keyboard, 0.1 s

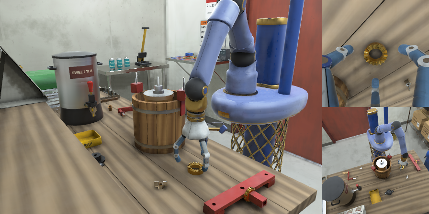R 112 439 756, 1 100 0, -61 1 -79, 100, tips 0 -57 147, 51 29 147, -50 29 147. Base. Camera 1266, -1 31 95, 100 2 0

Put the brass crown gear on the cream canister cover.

> f8 x16 thumb 0 1 0 index -4 -2 0 middle 3 -2 0
